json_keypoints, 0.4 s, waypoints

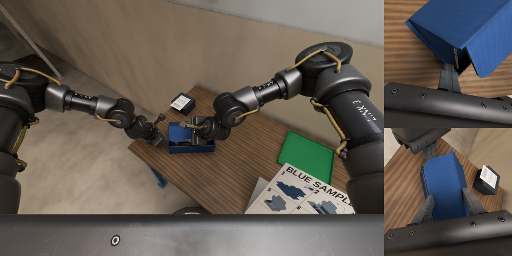R 485 16 179, 46 45 -76, 85 3 53, 62. L 491 129 95, 26 -35 -90, -80 -60 0, 0. Base. Head 0 54. Camera 123 0 711, 59 0 -81, 0 -100 0
{"right": {"points": [430.0, -37.7, 270.9, 450.4, 15.2, 157.5, 520.2, 17.5, 200.7]}, "left": {"points": [459.2, 171.2, 203.1, 482.6, 123.1, 95.2, 498.6, 135.1, 95.2]}, "base": [0.0, 0.0, 0.000], "head": [-0.001, 0.944]}

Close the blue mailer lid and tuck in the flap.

{"right": {"points": [430.8, -37.5, 269.9, 451.6, 15.4, 156.6, 521.1, 17.6, 200.0]}, "left": {"points": [460.8, 172.6, 198.5, 484.6, 124.7, 90.6, 500.5, 136.8, 90.6]}, "head": [-0.004, 0.944]}
